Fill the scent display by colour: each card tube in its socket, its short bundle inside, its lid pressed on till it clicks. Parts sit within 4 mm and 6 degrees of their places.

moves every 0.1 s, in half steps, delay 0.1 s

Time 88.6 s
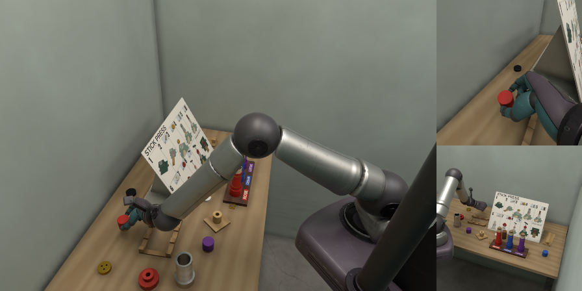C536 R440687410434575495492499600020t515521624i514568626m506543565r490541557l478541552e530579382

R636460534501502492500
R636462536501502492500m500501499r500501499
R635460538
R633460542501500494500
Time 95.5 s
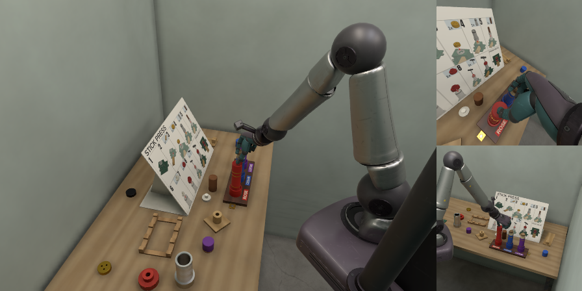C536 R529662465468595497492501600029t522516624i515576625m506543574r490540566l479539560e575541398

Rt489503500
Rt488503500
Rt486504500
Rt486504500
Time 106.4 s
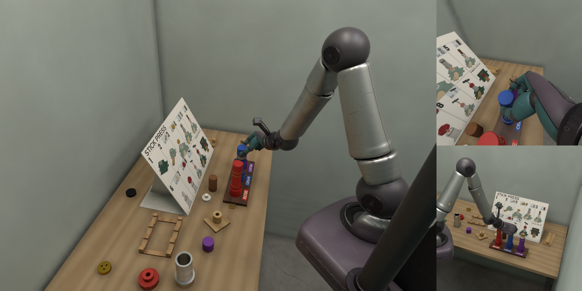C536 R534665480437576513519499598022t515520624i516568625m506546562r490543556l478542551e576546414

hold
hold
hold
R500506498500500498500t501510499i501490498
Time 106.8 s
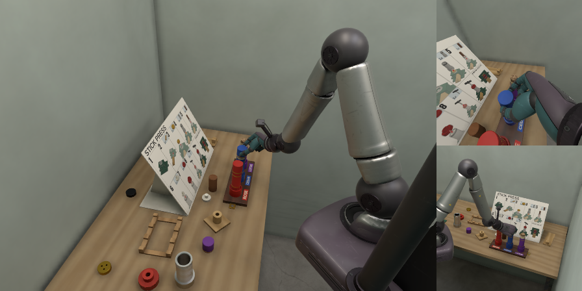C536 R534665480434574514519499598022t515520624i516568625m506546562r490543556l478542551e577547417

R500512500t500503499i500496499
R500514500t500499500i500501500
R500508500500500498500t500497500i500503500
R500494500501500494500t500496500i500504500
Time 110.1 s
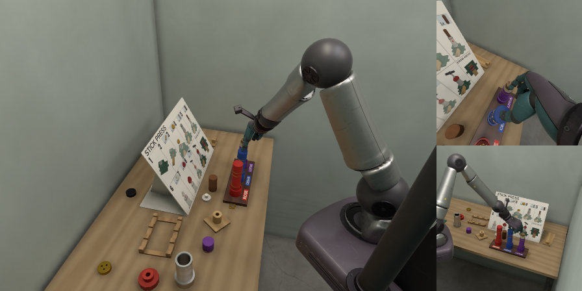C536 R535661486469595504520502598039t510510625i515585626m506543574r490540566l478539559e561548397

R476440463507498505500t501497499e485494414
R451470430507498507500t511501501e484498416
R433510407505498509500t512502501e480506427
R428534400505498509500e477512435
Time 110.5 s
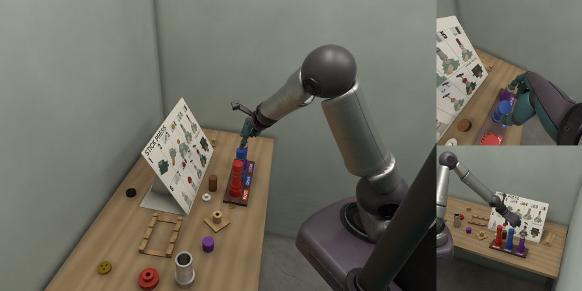C536 R530654479467594507519500598044t510506624i515586626m506543574r490540566l478539559e558548385

R433544395502498511500
R438546392502498511500
R444546389502496511500
R449548385502496511500
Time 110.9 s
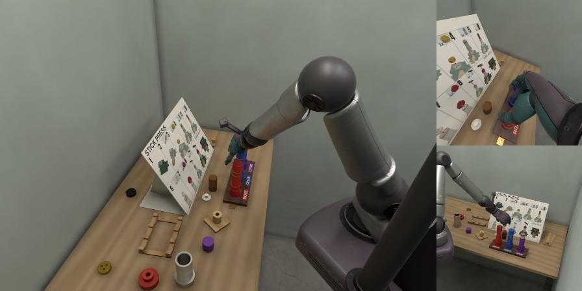C536 R518661462462592508517499598042t515507624i515586626m506543574r490540566l478539559e555550374

R456548383502496511500
R464550380500498510500
R471552379500496510500
R475552378500496510500
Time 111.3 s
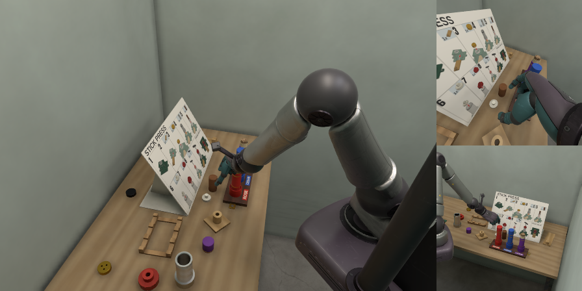C536 R509670440456589508516499599042t515507624i515586626m506543574r490540566l478539559e552553364

R483554377502496513500
R489554376502496513500
R500556376500496512500
R507556377500496512500e484538438
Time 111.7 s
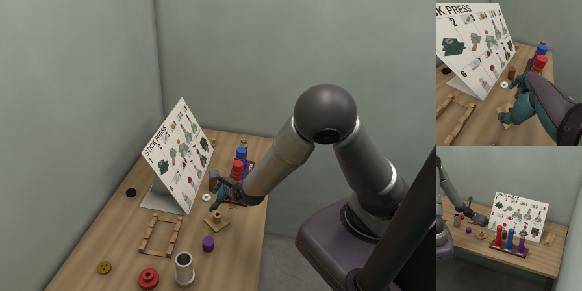C536 R506680419449586508513499599042t515507624i515586626m506543574r490540566l478539559e550557356

R517556383500496512500e485542434
R521552392500496512500e489544435
R521540416498496510500e493536448
R517528440e496526463
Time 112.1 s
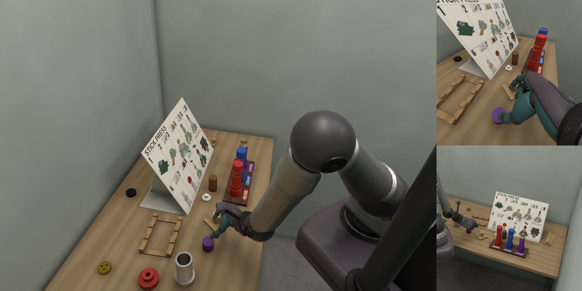C536 R508687402444583507512499599042t515507624i515586626m506543574r490540566l478539559e548562348

R512516468
R507508485500500502500
hold
hold
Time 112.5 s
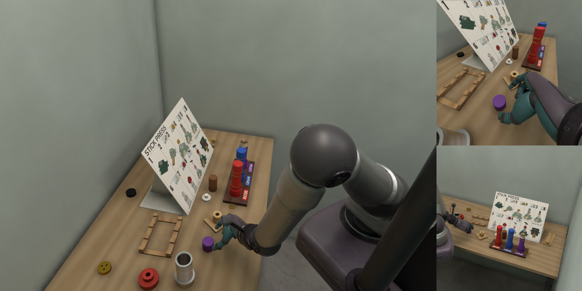C536 R510690397442582507511500599042t515507624i515586626m506543574r490540566l478539559e548566343

hold
R496508501t501504500i500496500
R487518502
R477534504t500504500i500496500
R471546505t500504500i500495500
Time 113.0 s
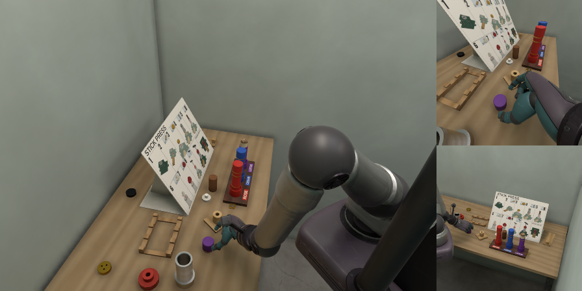C536 R509691396442581507511500599038t515510624i515583626m506543574r490540566l478539559e547567343

R475548506t500504500i500495500
R483540503t500504500i500495500
R493524503t500504500i500495500
Rt500504500i500495500
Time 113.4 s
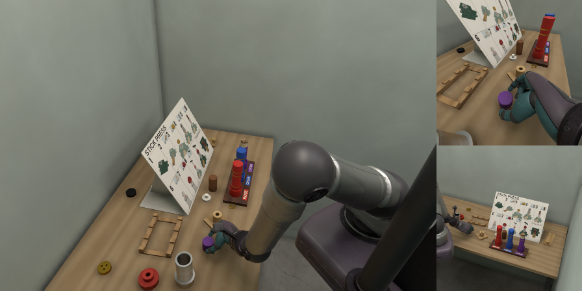C536 R504699397442581507511500599031t515515624i515577626m506543574r490540566l478539559e541574343

Rt500504500i500495500
Rt500504500i500494500
Rt500504500i500494500
Rt500504500i500494500
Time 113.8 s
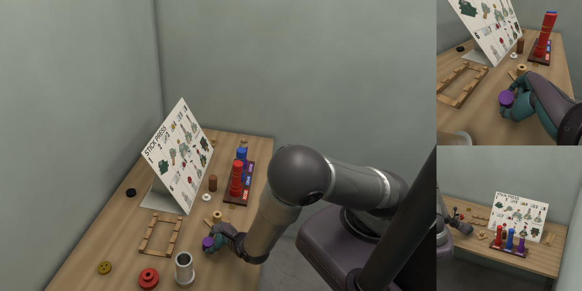C536 R504700397442581507511500599023t515519624i515571626m506543574r490540566l478539559e540576343

Ri500496499
Rt501508499i501492498m500500498r500500498l501500499
Rt501513497i502488496m500500497r500500497l501500497
Rm500500497r500500497
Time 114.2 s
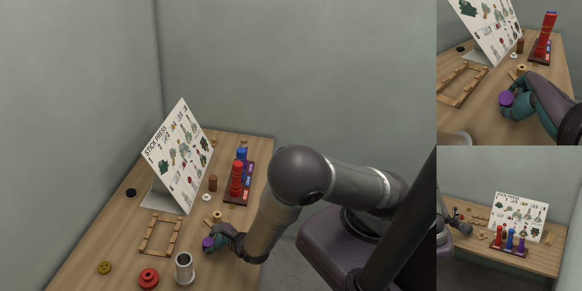C536 R504700397442581507511500599021t515520625i515568626m506543573r490540565l479539559e540576343

R502492500t500515497i501487497m500500497r500500497l501500497
R502476500m500500497r500500497
R501448508498500498500t501514498m500500497r500500497l500500498
R497416520499500496500e552422517
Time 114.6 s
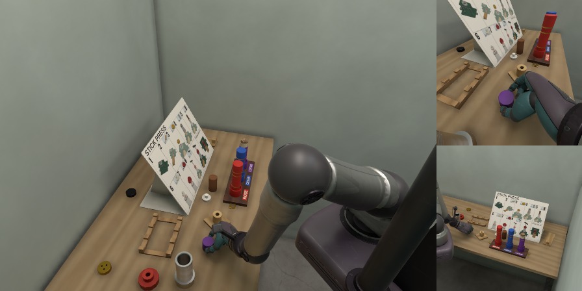C536 R504699397442581507511500599020t515521624i515568625m507544569r490540561l479540555e541575343

R492402547499502494500i502486496m500500497r500501497l500500498
R483404574499502492500
R482418602499502492500m500500497r500501498l500501498
R481430620499502492500
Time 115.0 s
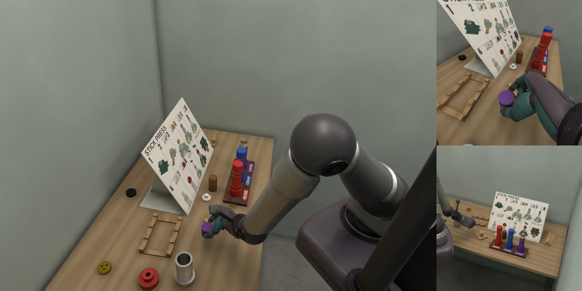C536 R502685403445583506512500599020t515521625i515568625m507544566r490541558l479540553e549561348

R487438630501502494500i502487497m500501498r499501499l500501499
R497444633501504494500
R507446635501504494500
R515448635499502494500t501514497r500501499l500501499e505484554
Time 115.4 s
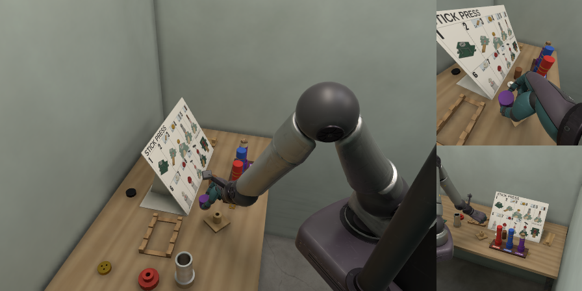C536 R500674424449586507513500599020t515521625i515568625m507544563r490542557l478541552e552554360

R523448634499502494500e506486556
R531448633499502494500e508486558
R540450631499502494500e513484563
R548450628501502494500e517484566
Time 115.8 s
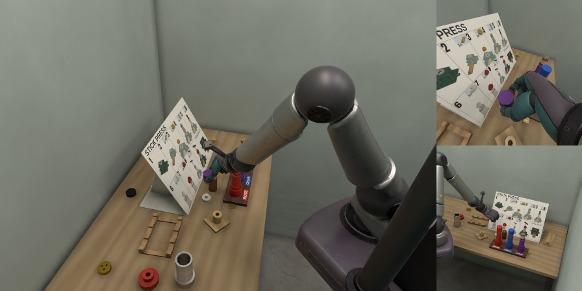C536 R503666447453588507514500599020t515521624i515568625m507545563r490543556l478542551e553552370

R557452626501502494500e522484569
R564452621501504494500e526482570
R571452618499502494500e531482568
R576452613499502494500e535482567
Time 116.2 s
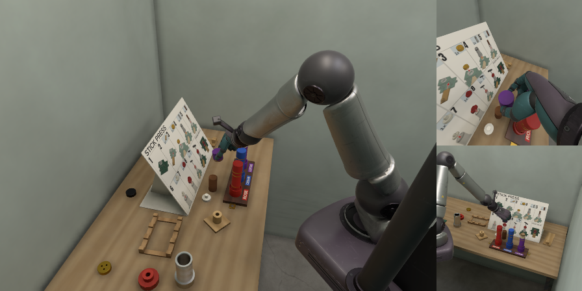C536 R511658468456589507515500599020t515521624i515568625m507545563r490543556l478542551e556549382

R582454610499502494500e539486566
R589456607e541486564
R590476599499502494500e542492572
R582510588499502494500e543500589
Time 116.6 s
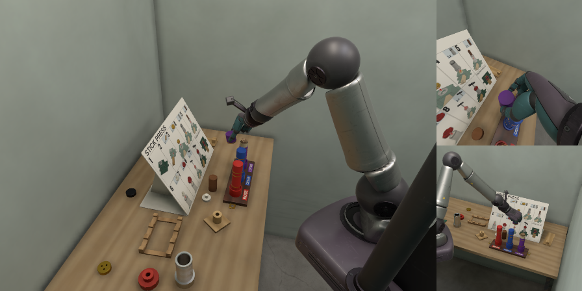C536 R526650489460591507517500599020t515521624i515568625m507545563r490543556l478542551e565545396

R563536566e539508590
R540548540e531512577
R521538518500502498500e522510551
R510524504e511506528
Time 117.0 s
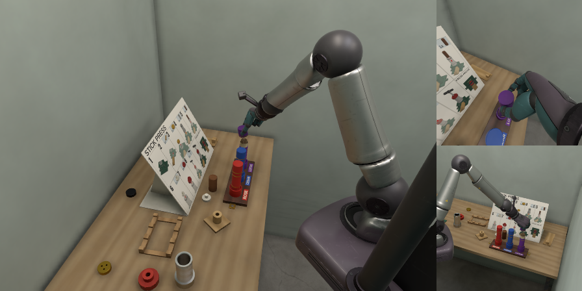C536 R535654499462592507517500599020t515521624i515568625m507545563r490543556l478542551e569546407

hold
R502502498500500500500
hold
hold
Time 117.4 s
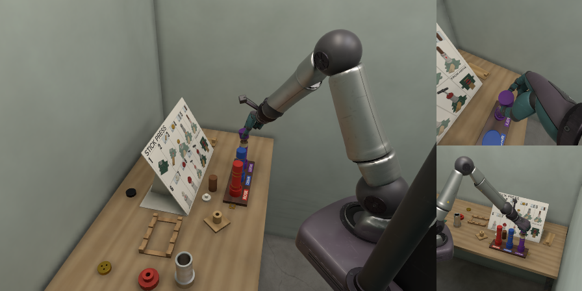C536 R536658500463593507518500598020t515521624i515568625m507545563r490543556l478542551e571547410

hold
hold
R502506500
R502514502
R501518504500500502500
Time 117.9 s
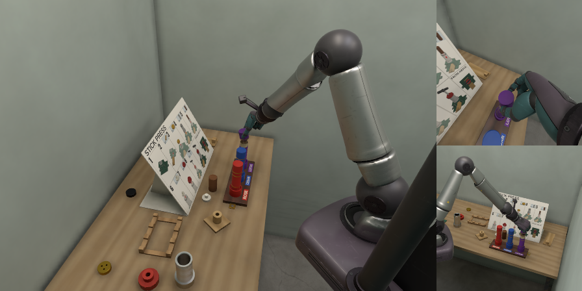C536 R536658500463593507518500598020t515521624i515568625m507545563r490543556l478542551e571547410

R502518502
R502516500
R500514498
R500510498
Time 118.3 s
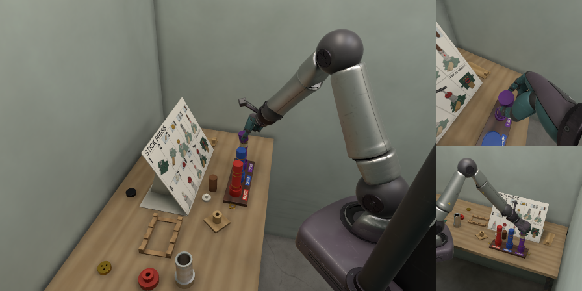C536 R536661500462592507517500598020t515521624i515568625m507545563r490543556l478542551e574548415

R502506498
R504502499
R506500499
R508500499
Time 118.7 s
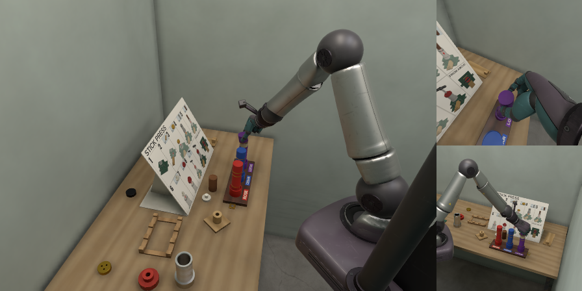C536 R536663500462592507518500598021t515521624i515568626m507545563r490543556l478542551e575548417

R509500497
R509504497499500504500
R509506497501500508500
R511508498501500516500e584504553
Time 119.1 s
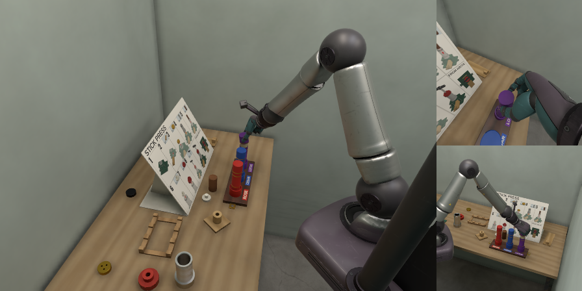C536 R537663500461592506518501598021t515521624i515568626m507545563r490543556l478542551e577548418

R513508498504500523500e612510568
R511506498505500529500e625522575
R508506499507500532500e621530572
R504502499506500525500
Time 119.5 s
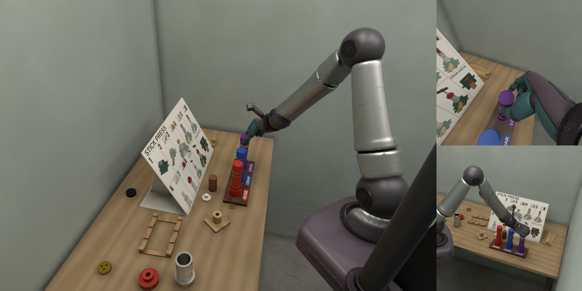C536 R538665500448585509518501598021t515521624i515568626m507545563r490543556l478542551e597551431

hold
hold
R500498498
hold
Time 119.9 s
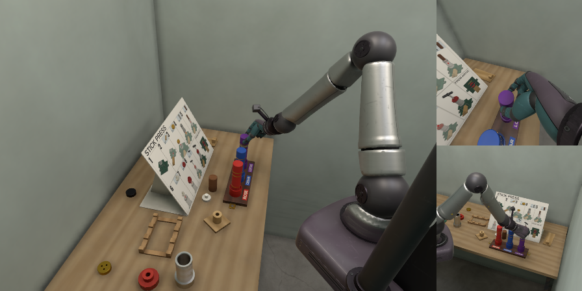C536 R538665500443581510518500598021t515521624i515568626m507545563r490543556l478542551e603553434

hold
R500506498t501508498i501492498
R500514500t500501500i500499500
R500514500t500498500i500502500
Rt500497500i500504500
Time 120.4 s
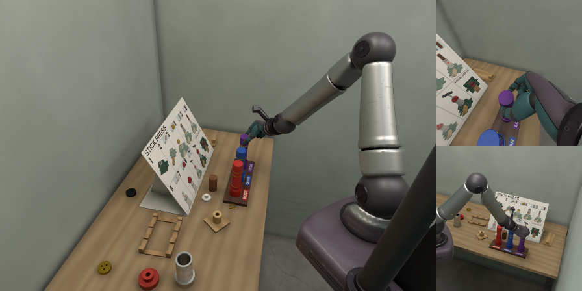C536 R538666500443581510518501598022t515520624i515569626m507545563r490543556l478542551e603553435

R502492498499500496500t500495500i500506500m500500502r500499501l500499501
R502480498500500490500t500497500m500499506r500497503
R500460500499500482500t501500500m500498507r500498506l501498505
R499448504497500473500t500502500m500499507l501499503
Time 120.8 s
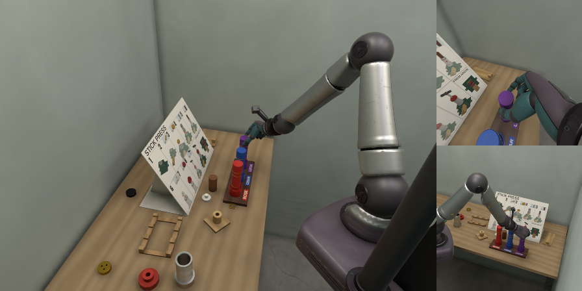C536 R538666500445583510518501598029t515516624i515575626m507544566r490541557l478541552e602553434

R498454512497500473500m500500505r500500503l501498504
R497466518496500475500t500501500r500500502l500499504
R500484522496500479500m500501502r500500502
R499488526498500479500r500500502l500501503
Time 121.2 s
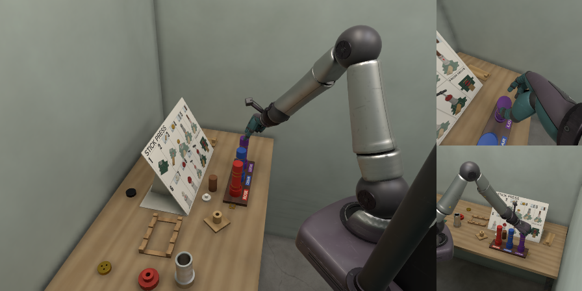C536 R539660502457590507518500598027t515518624i515576626m507543573r490540562l479539557e584547420

R500504524497500481500r500500502e378540452
R500516520499500484500r500500502l501500501e405542473
R504526511e449532499
R508528503
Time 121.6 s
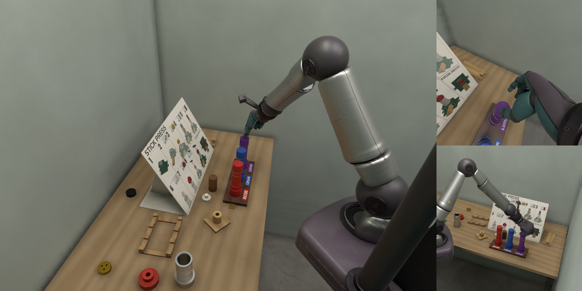C536 R538661506467594505517501598027t515518624i515576626m507544574r490540565l478539560e564552412

R511530498
R509534497t497502500
Rt495503500
Rt492503500
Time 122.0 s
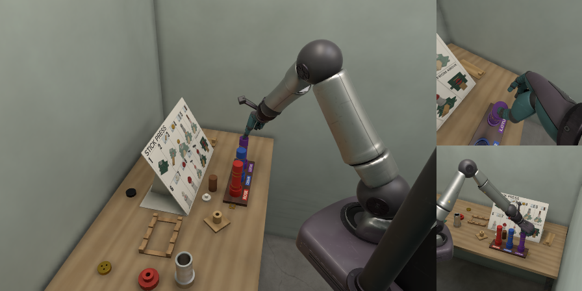C536 R539662506468595505518501598029t521516624i515576626m507544574r490540566l479539560e563553413

Rt490504500
Rt488504500
Rt487505500
Rt486505500
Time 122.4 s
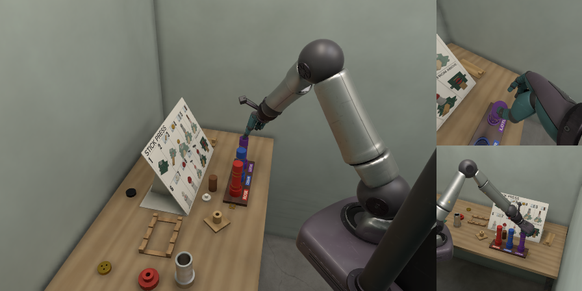C536 R540662506468595504518502598029t522516624i515576626m507544574r490540566l479539560e564553414

Rt485505500
Rt485505500
Rt485505499
Rt485501499i500504500
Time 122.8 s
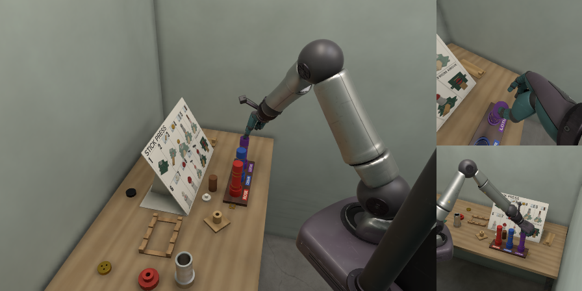C536 R540662506467594504518502598028t518517625i515576626m507544574r490540566l479539560e563553414

R500520498t484487499i500516500
R502508498t484484499
R513482496504500499500t485485498
R526452492507500505500t487488497
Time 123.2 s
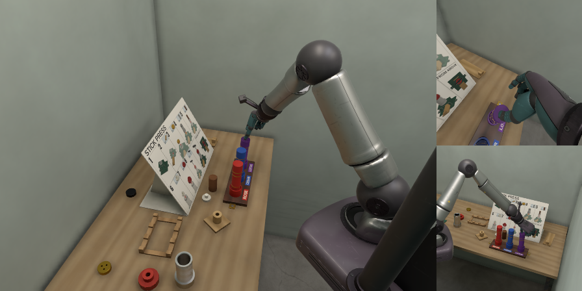C536 R540662506468595504518502598043t514508625i515589626m507544574r490540566l479539560e562554412

R540438493508500512500t493491497
R546442492507500516500t509500501
R546460490505500515500t513504502
R544468492503500515500
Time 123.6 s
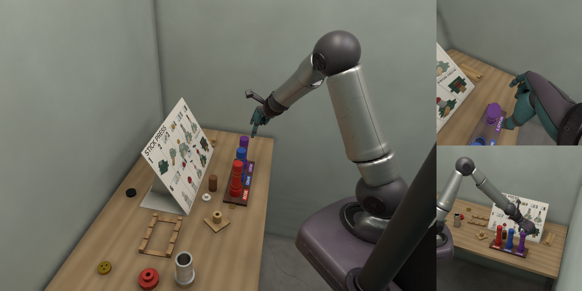C536 R544654505464593506518500598056t504497623i515592626m507544574r490540566l479539560e574547412

R544470492503500515500
R544470492503500517500
R548466492505500517500t501501500
R550464493505500519500
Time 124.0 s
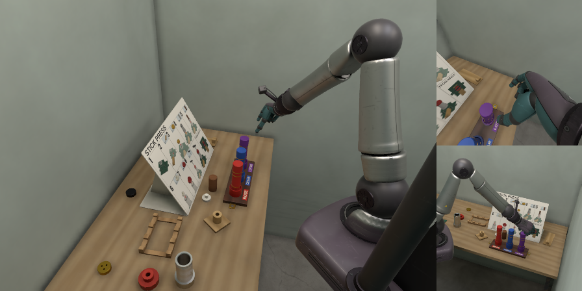C536 R551650504456589508518500598052t514501624i515592626m507544574r490540566l479539560e595542415

R550462491502498521500
R546466492502498521500
R540470493501498518500
R529478495
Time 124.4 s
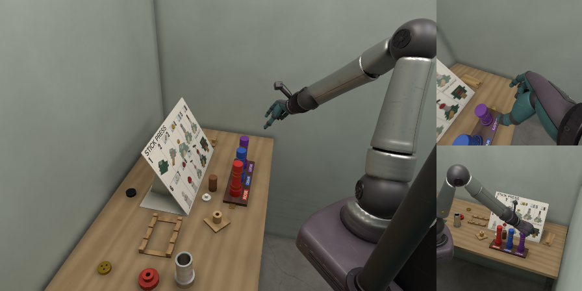C536 R559644503447584510518500598051t515502624i515592626m507544574r490540566l479539560e617541416

hold
R507494497
R502498498500500502500
hold
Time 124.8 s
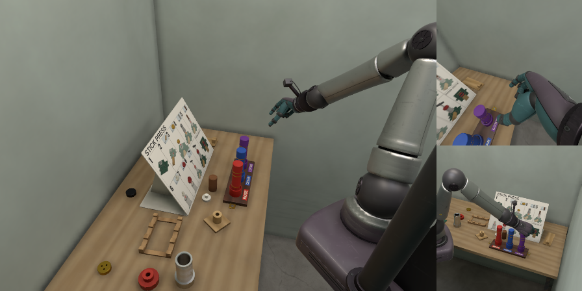C536 R562641502443581510517500598051t515502624i515592626m507544574r490540566l479539560e625542414

hold
hold
hold
hold
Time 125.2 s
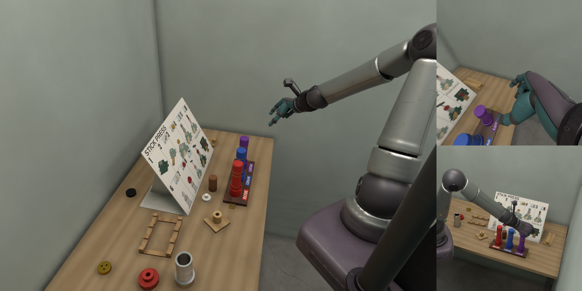C536 R562641502442581510517501598051t515502624i515592626m507544574r490540566l479539560e626542414

hold
hold
hold
hold
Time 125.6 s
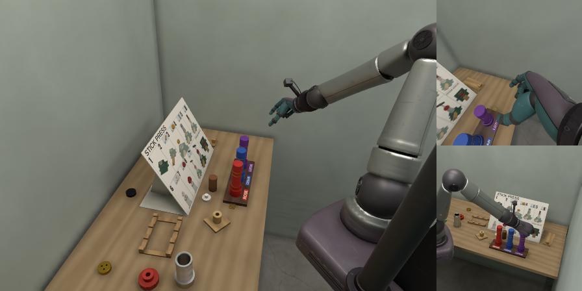C536 R562641503442581510517501598051t515502624i515592626m507544574r490540566l479539560e626542414

hold
hold
hold
hold
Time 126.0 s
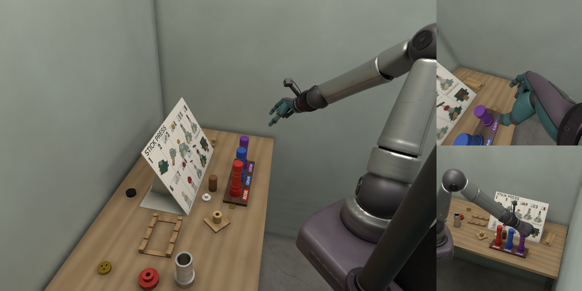C536 R562641503442581510517501598051t515502624i515592626m507544574r490540566l479539560e626542414

done
